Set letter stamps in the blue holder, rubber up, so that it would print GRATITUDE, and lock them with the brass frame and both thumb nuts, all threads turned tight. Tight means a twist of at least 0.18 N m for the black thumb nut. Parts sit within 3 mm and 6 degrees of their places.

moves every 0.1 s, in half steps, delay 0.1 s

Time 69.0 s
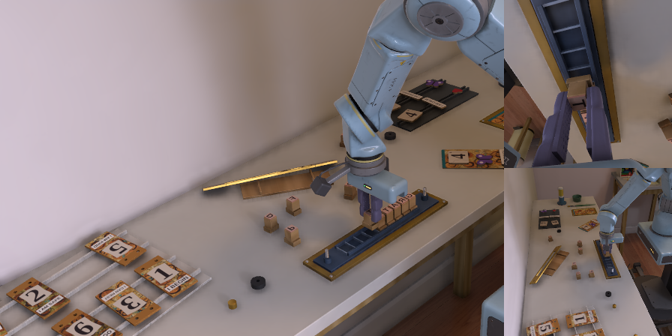C530 R529683518500600500437500578016e551569471

R500512500
R500508500
hold
hold
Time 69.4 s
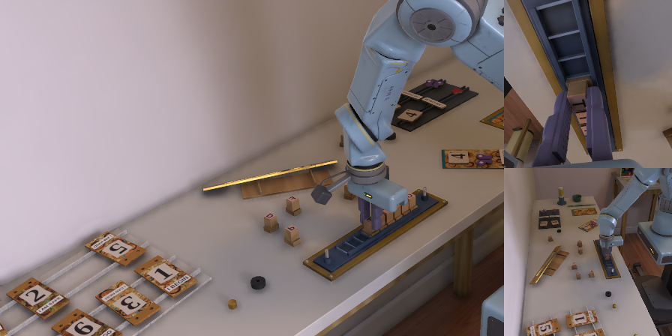C530 R529686518500600500437500578016e550570473

R500502500500500500512
hold
hold
hold
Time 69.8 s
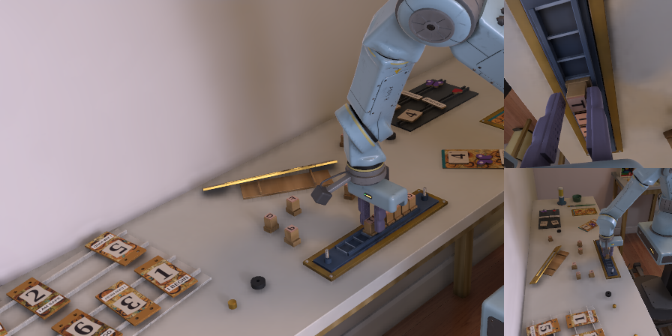C530 R529686518500600500437500578028e550570473

R500498500
R498488502
R497476504500502500500
R497468510500508500500
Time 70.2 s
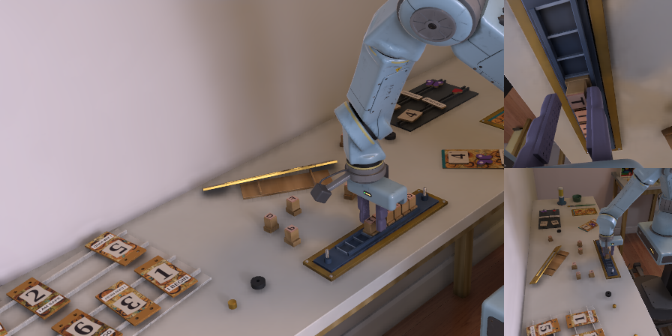C530 R529684518500600500437500578028e550570473

R497468520500518500500
R497482548500544500500
R497498578500574500500
R497508598500592500500
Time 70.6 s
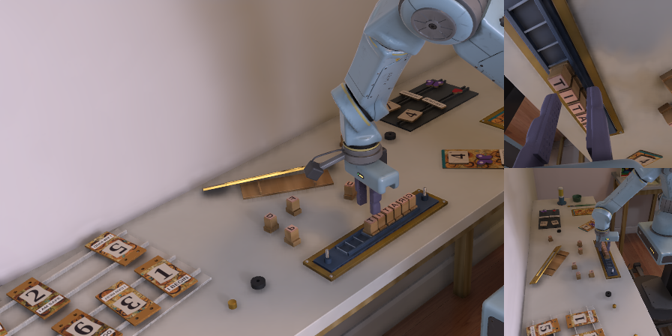C530 R528679526500600500459500591028e550569472

R496508600500598500500
R497506598502598500500
R498506591502590500500
R497504562500564502500
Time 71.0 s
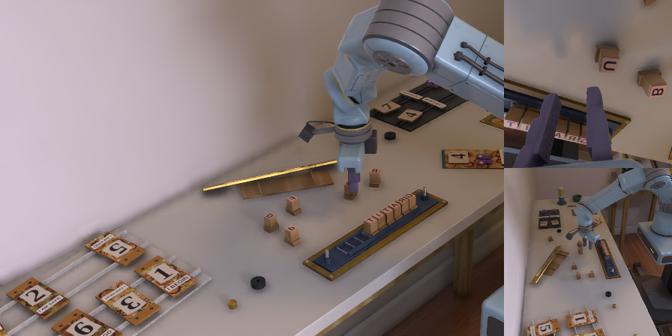C530 R527681548501600500530500595028e540583480

R499502536500538502500
R500500514502516500500
hold
hold
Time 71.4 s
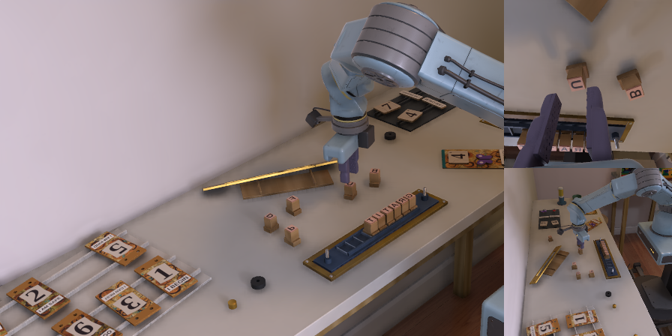C530 R527681555500600500553500585028e537589485

hold
R498504500
R496508499
R498518500
R500524500
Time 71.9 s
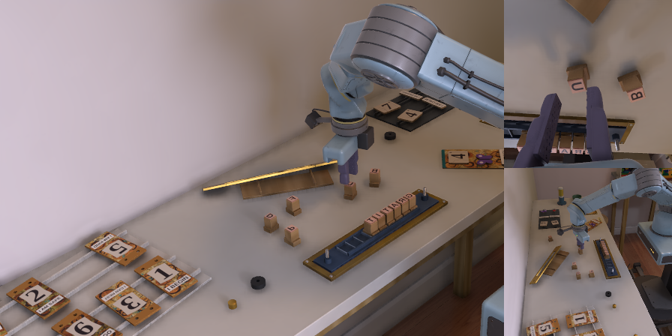C530 R526682555500600500553500585028e536590485

R500526500
R498524498
R499516496
R499506496500498500472
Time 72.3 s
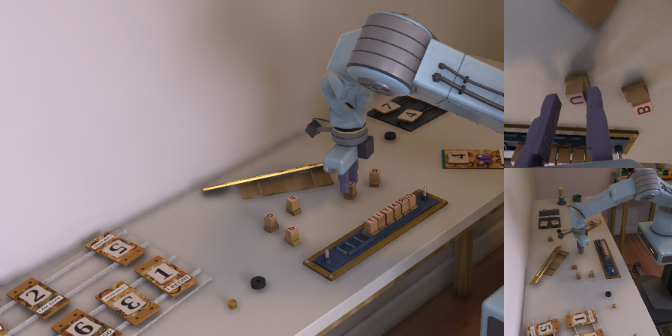C530 R526687555500600500553500585028e535593486

hold
hold
hold
R500500500
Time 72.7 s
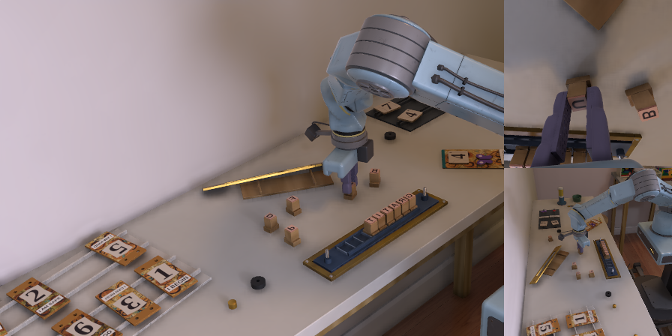C530 R526688554500600500552500585016e535594486

hold
R500498500
R500488500
R500474500
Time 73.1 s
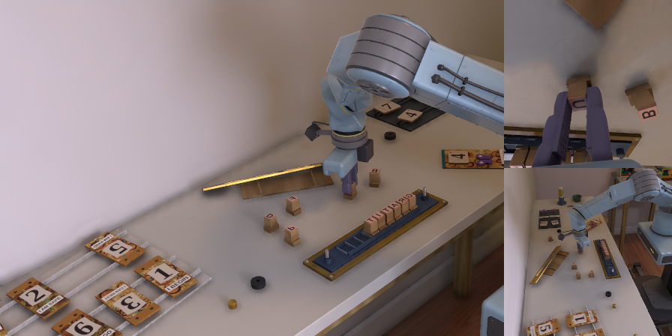C530 R526688554500600500552500585016e535593486

R500450498
R499434494500496500500
R499446478500478500500
R498472455498458500500
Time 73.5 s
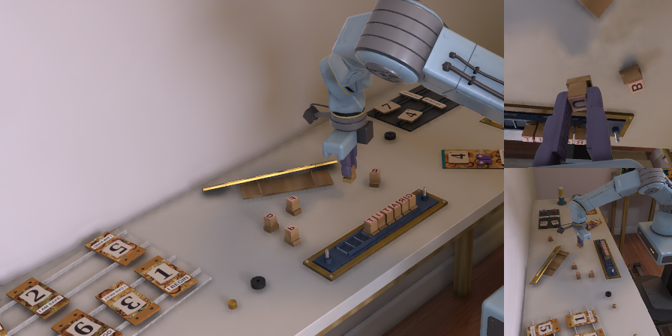C530 R526677553500600501549500587016e538587483

R495490431498436500500
R496498413500420500500
R495500404500414498500e533452450
R495500404500414498500e535456454
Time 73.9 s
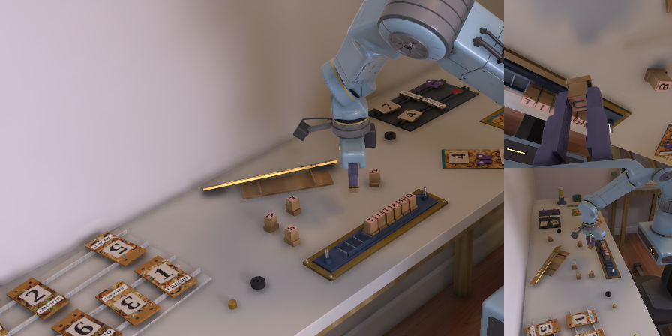C530 R525674537499600500499500600016e545576476

R497500407500416500500e539458463
R498500413498424500500
R498504441498448498500
R498510467500470500500
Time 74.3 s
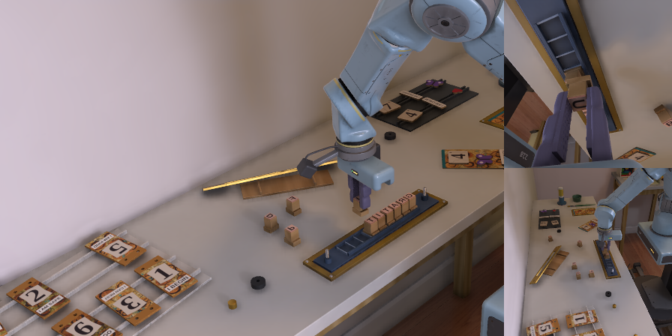C530 R525675517500600500443500582016e553567467

R500512488500488500500
R500510498
R498506500
R500502500
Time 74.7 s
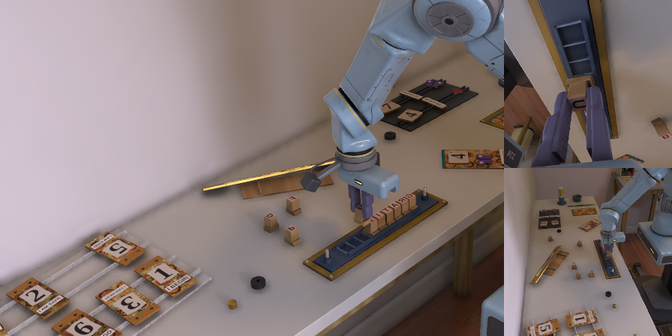C530 R525677515500600500436500577016e553567466

hold
hold
R500508500
R500516500500502500500
R500528500
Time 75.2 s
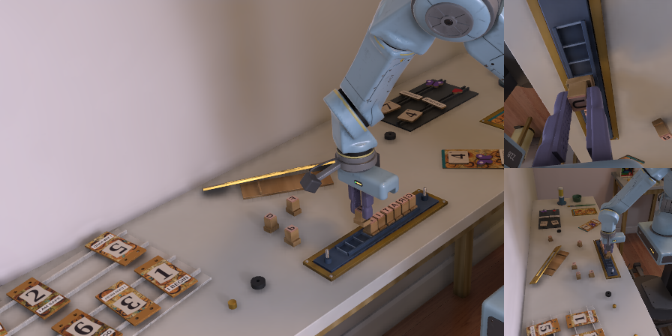C530 R525678515500600500437500577016e553567467

R500534500
R500530500
R500522500
R500514500
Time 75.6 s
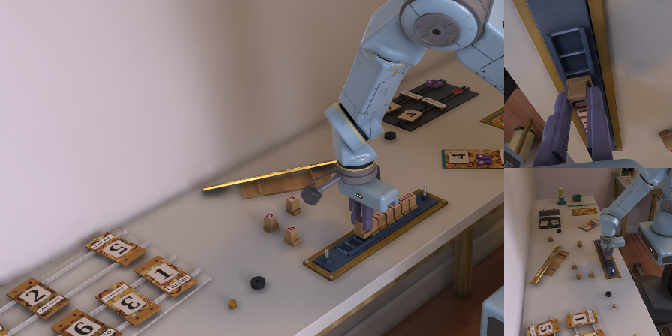C530 R525684515500600500437500578016e549570469

R500508500
R500504500
hold
hold
R500502500500500500511
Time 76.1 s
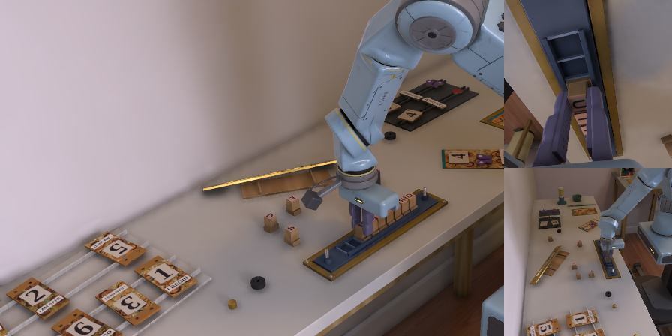C530 R525686515500600500437500578016e548571469

hold
hold
hold
R500492500
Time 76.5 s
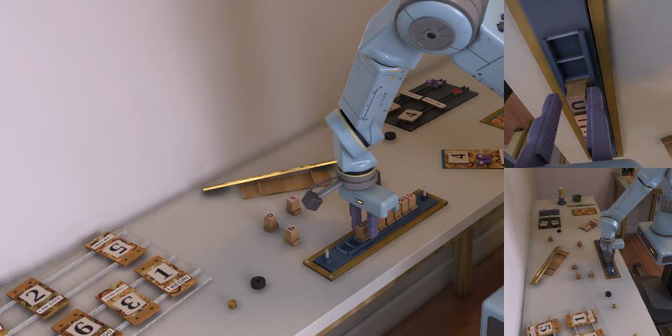C530 R525686515500600500437500578027e548572470

R498480502
R494470503500496500500
R487468506500488500500
R468478512500466500500
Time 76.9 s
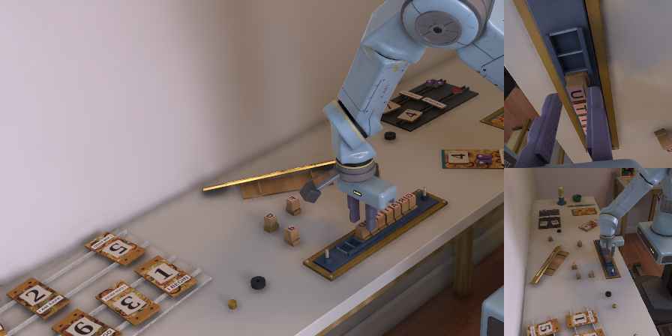C530 R524681515500600500435500576027e550570469

R441492520500434500500
R420502525500410498500
R411506528500398498500
R409506528500396500500
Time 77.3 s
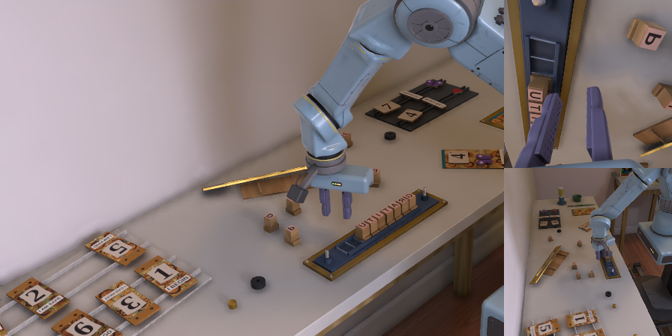C530 R510680520501600500405500532027e549571474

R411506528500396500500
R418504527500398500500
R420504527500400500500
R436504523500418502500e480538540
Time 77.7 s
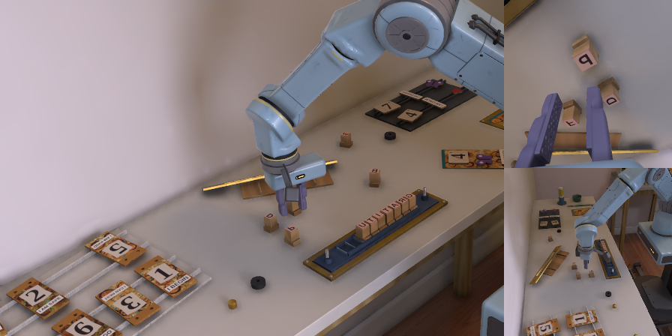C530 R491681526501600500410501456027e544579486

R460504515500446502500
R481502505500474500500
hold
hold
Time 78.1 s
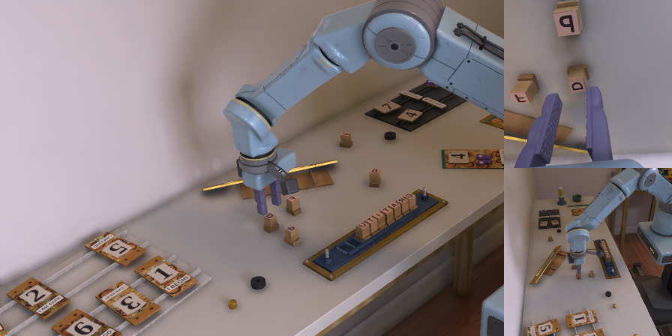C530 R483681528500600500431500427027e541585492

hold
hold
R502502502500504500500
R502508502500506500500
R502518502
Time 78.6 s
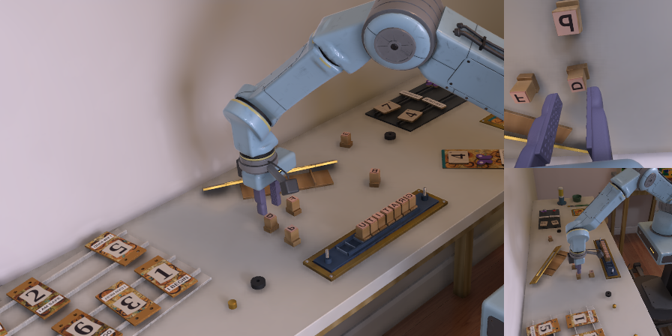C530 R483681528500600500430500428027e541585492

R500524500
R500526500
R502524500
R502514502
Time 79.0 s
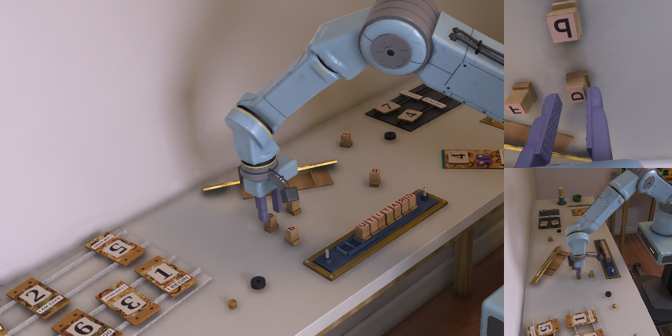C530 R484686529500600500429500429027e539588493

R502506502500500500473
R502502502
hold
hold
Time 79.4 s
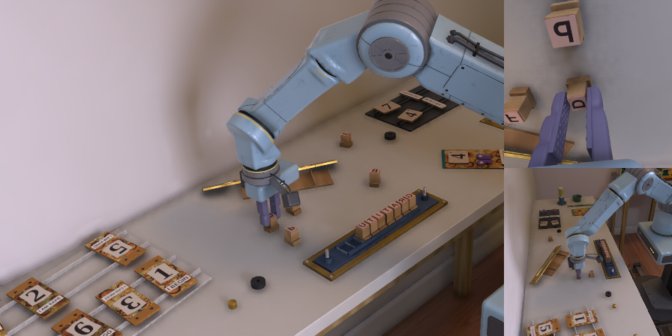C530 R484688529500600500429500429017e539589494

hold
hold
R500498500
R500488500
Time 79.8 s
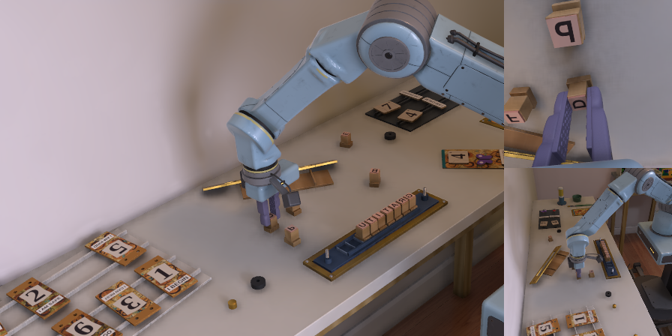C530 R484688529500600500429500429016e539589494

R500472500
R500448498500502500500
R505432497500506500500
R519448491500526500500
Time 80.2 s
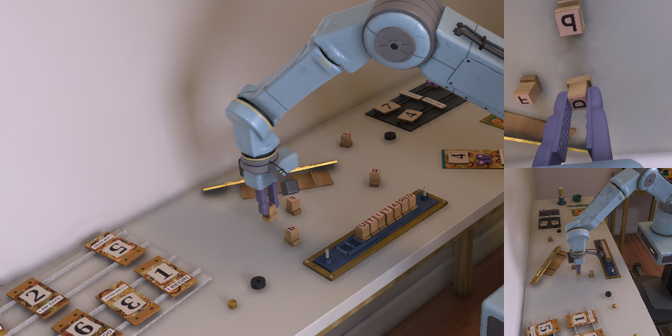C530 R484680529500600500428500430016e541585493

R535474483500548500500
R550492473500568500500
R561498468500584500500
R567500467500590500500
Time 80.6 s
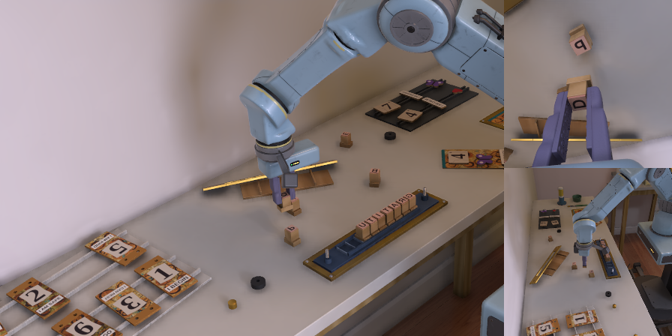C530 R493674525500600500406500465016e546577486

R569500467500592500500
R571500465500592500500
R569500465500590500500e518478444
R569500467500588500500e516482444
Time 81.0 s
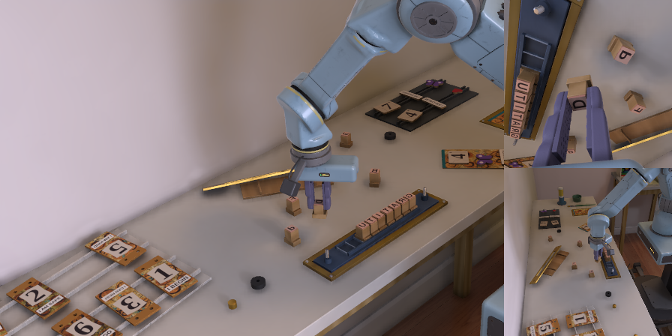C530 R508675517500600500406500533016e550570475

R563500470500580500500e515484452
R545504478498556500500e508492469
R526510487498530500500e502500484
R511512495500514500500e497504495
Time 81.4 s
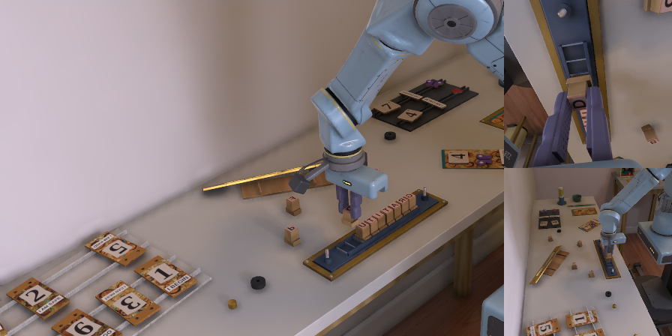C530 R520675512500600500434500575016e553567465

R504510501
R500506500
hold
hold
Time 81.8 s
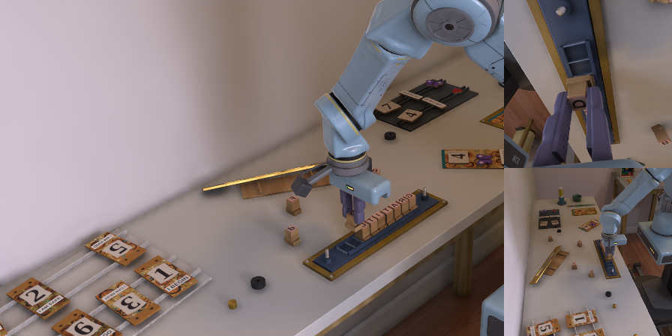C530 R521677511500600500437500578016e552567464

hold
R500508502
R500518502500502500500
R500528500
R500534498
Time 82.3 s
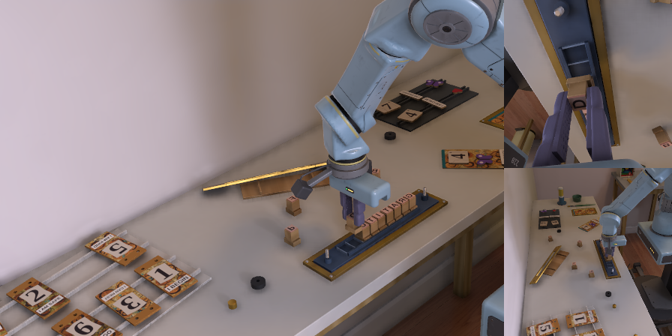C530 R521679512500600500437500578016e551568465

R500530500
R500522500
R500512500
R500508500
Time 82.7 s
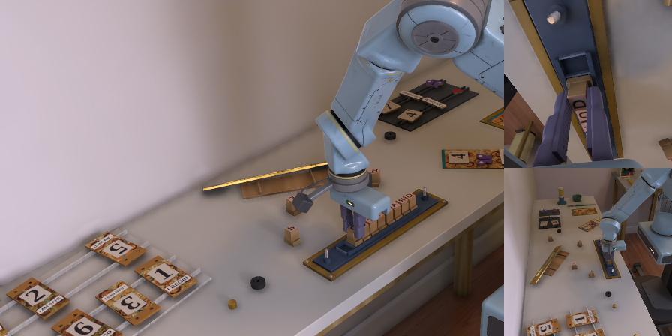C530 R521685511500600500437500578016e548572466

hold
hold
R500504500500500500512
hold
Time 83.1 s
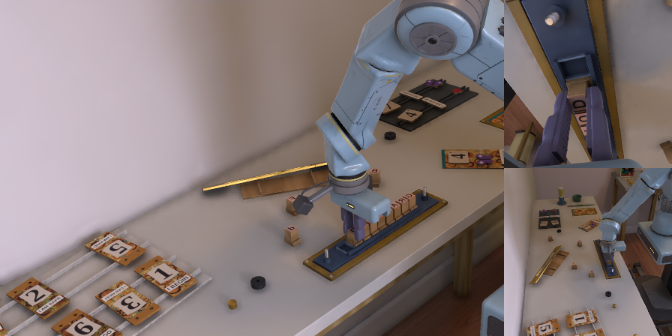C530 R521686511500600500438500578016e548572467

R500502500
hold
R500494502
R498484502
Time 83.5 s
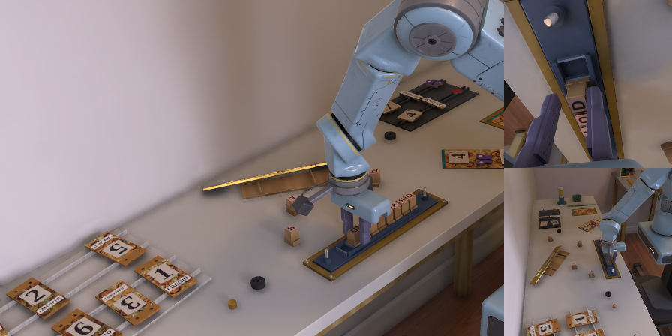C530 R521686511500600500438500578028e547572467

R497472506
R499466510500498500500
R500472528500496500500
R505488555500494500500
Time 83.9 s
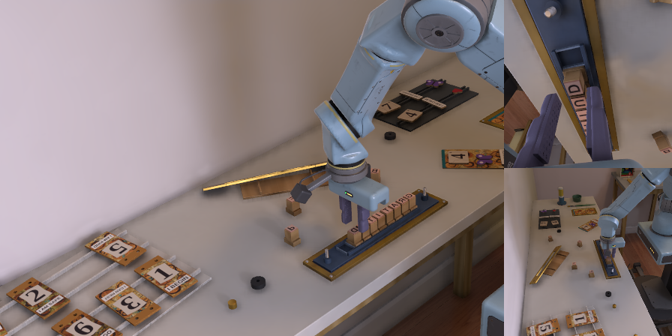C530 R520680513500600500436500577028e550570466

R507500582500492500500
R506502600500488498500
R508502606500486500500
R507504608500488500500
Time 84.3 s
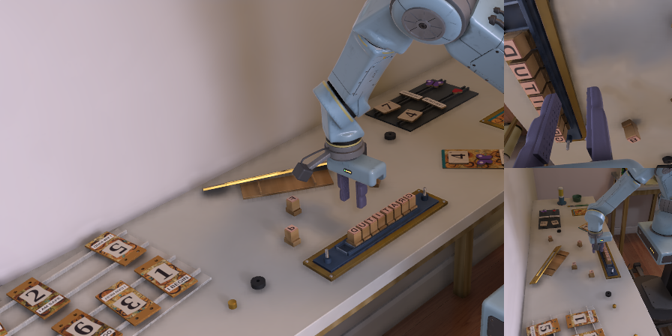C530 R521679532500600500431500572028e549571478

R509504608500488500500
R507502608500488500500
R507502608500488500500
R508502606500488500500
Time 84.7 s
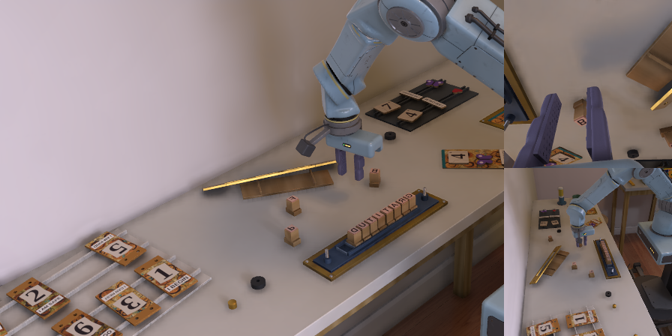C530 R523680556500600500425500566028e548577496

R508504606500488500500
R507502608502488500500
R508504606502486500500
R508502606500486500500
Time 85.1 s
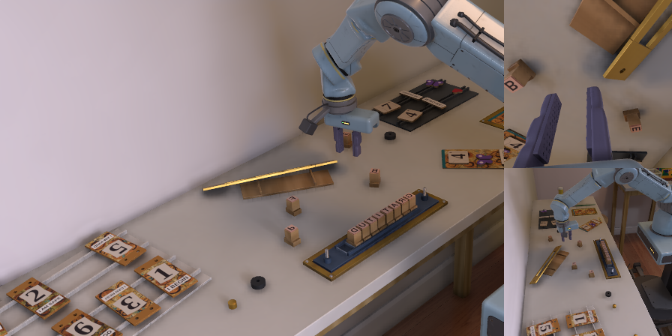C530 R524681579500600500419500558028e550586513

R508502606500488502500
R507504598500490502500
R505502577502492500500
R504502547502494500500
